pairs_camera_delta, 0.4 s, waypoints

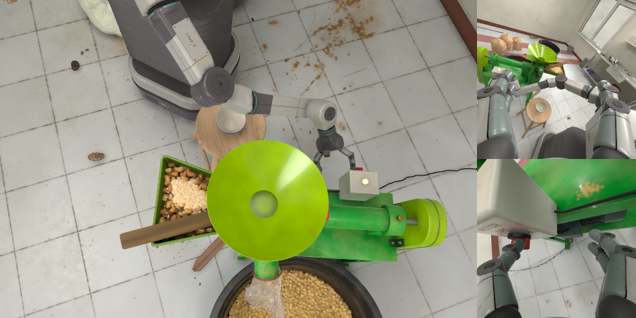R 350 33 1297, 32 80 50, -90 10 42, 100, tips 0 -59 146, 12 58 147, -12 59 147. L 218 -630 809, -32 95 2, -89 -30 -35, 126, tips 0 75 145, 12 -74 147, -12 -74 147. Camera 1817, 4 -29 -96

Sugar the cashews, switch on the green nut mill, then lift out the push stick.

R: position x=+0 y=+1 z=+1 rotation rx=+0.0 ry=-0.3 rz=+0.1 grip=-1 thumb thumb_x=+0 thumb_y=+1 thumb_z=+0 index index_x=+0 index_y=+0 index_z=+0 middle middle_x=+0 middle_y=+0 middle_z=+0 | L: position x=+0 y=+0 z=+0 rotation rx=+0.1 ry=+0.0 rz=+0.0
